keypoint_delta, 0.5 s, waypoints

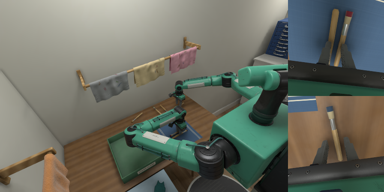R 213 914 1041, -1 100 1, -56 -1 83, 35. L 155 920 728, 0 100 1, -46 -1 89, 23. Base. Camera 1730, -8 60 80, 99 13 0

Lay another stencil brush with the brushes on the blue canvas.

R497520501500500498499500497 L500500501501500496497500504 B500500500
